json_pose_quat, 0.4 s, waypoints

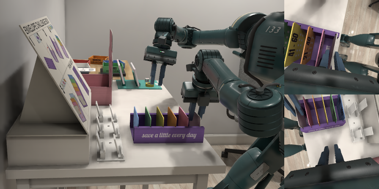R 416 -161 135, 16 35 -92, 99 -1 16, 18. L 316 14 66, -1 -37 -93, -100 1 0, 18. Base. Camera 630 999 414, -13 -95 -27, -99 13 4
{"right": {"position": [0.416, -0.161, 0.135], "rotation": [0.067, -0.686, -0.701, -0.182], "gripper": 0.018}, "left": {"position": [0.316, 0.014, 0.066], "rotation": [0.136, 0.692, -0.696, 0.132], "gripper": 0.018}, "base": [0.000, 0.000, 0.000]}

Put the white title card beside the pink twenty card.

{"left": {"position": [0.335, 0.044, 0.111], "rotation": [0.121, 0.691, -0.699, 0.140], "gripper": 0.030}}
